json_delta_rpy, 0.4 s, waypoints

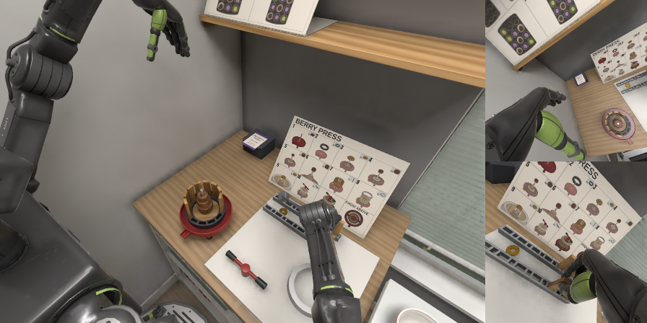R 575 -356 958, 0 0 -100, 99 -11 0, 0, tips 15 36 124, 17 56 125, 7 44 68, -10 40 60, -21 40 54. L 499 92 1440, -22 -3 -97, -97 -9 22, 96, tips 15 12 123, 21 -106 124, 4 -106 125, -13 -107 122, -28 -104 102. Base. Camera 107 -417 1651, 58 43 -69, 58 -81 -2

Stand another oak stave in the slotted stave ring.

{"right": {"position": {"x": -16.8, "y": 32.4, "z": 47.2}, "rotation": {"roll": -2.1, "pitch": -0.8, "yaw": 1.7}, "thumb": {"thumb_x": 1.0, "thumb_y": 10.2, "thumb_z": -3.3}, "index": {"index_x": 1.0, "index_y": -10.2, "index_z": -3.9}, "middle": {"middle_x": 0.0, "middle_y": 0.5, "middle_z": -4.0}, "ring": {"ring_x": 0.0, "ring_y": 1.4, "ring_z": -2.7}, "little": {"little_x": 0.0, "little_y": 1.4, "little_z": -2.1}}, "left": {"position": {"x": 0.1, "y": 0.1, "z": 0.0}, "rotation": {"roll": -0.1, "pitch": 0.0, "yaw": 0.0}}, "base": {"forward": 0.0, "left": -0.1, "turn_left": 0.0}}
